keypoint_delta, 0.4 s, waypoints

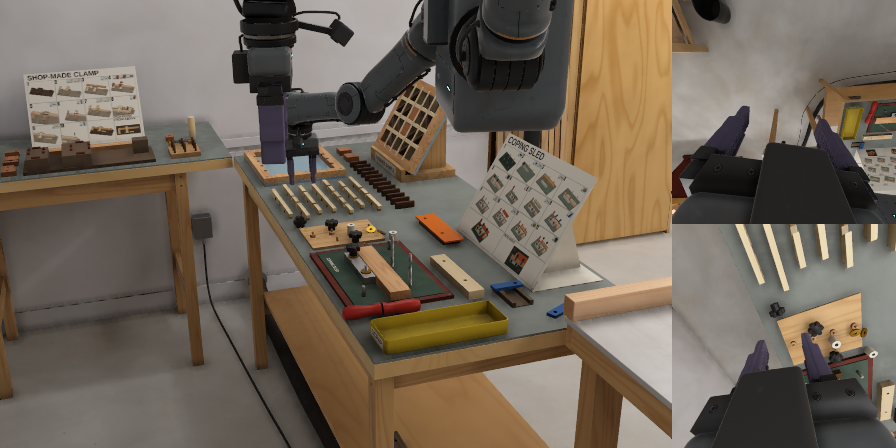R -110 731 2220, 1 100 3, 99 -2 15, 48. L -84 290 1029, 0 100 0, -3 0 100, 94. Base. Camera 883, -1 36 93, 100 2 0

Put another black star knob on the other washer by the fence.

R494498504500500483495502502 L500500500 B500500500
